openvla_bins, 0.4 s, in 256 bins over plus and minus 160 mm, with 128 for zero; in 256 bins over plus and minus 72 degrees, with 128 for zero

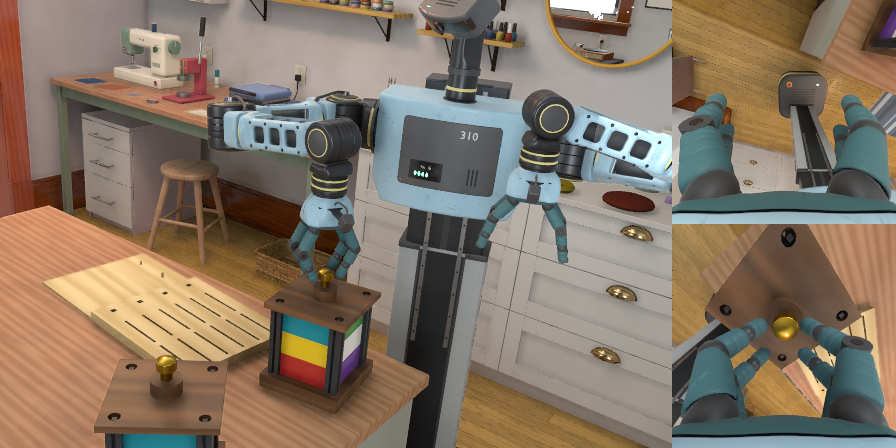R -22 74 1191, -8 93 36, -92 7 -38, 32, tips 18 -24 131, 19 24 131, -19 24 131, -19 -24 131. L 311 33 1182, -8 93 37, -96 -18 24, 112, tips 19 66 131, 19 -66 131, -19 -66 131, -19 66 131. Base. Camera 712, 8 -93 -36

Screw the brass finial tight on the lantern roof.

121 131 119 135 50 98 74 128 128 128 128 128 128 128 128 128 128 128 128 128 128 128 128 128 128 255 128 128 128 128 128 128 128 128 128 128 128 128 128 128 128
